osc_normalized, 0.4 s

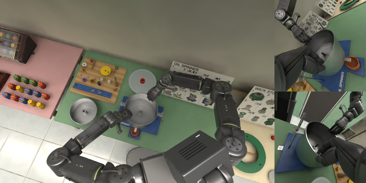R 461 -75 986, -2 0 -100, -42 91 0, 2, tips 13 33 103, 18 48 105, 3 48 105, -11 51 101, -23 52 92. L 378 125 983, -1 -1 -100, -34 94 0, 1, tips 13 -31 104, 18 -45 106, 3 -46 105, -11 -49 102, -23 -51 91. Base. Camera 152 162 2055, 34 -12 -93, -26 -96 3

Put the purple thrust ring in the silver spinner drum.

[-0.033, -0.235, 0.275, -0.004, -0.004, -0.302, 0.28, 0.000, -0.078, 0.008, 0.001, 0.069, 0.010, 0.000, 0.075, 0.000, 0.000, 0.062, 0.006, -0.007, 0.056, 0.000, 0.014, 0.068, 0.167, -0.004, -0.004, 0.165, 0.26, 0.000, 0.074, 0.003, -0.001, -0.070, -0.008, 0.000, -0.076, 0.001, 0.000, -0.071, 0.000, 0.003, -0.064, 0.000, 0.000, 0.000, 0.000]
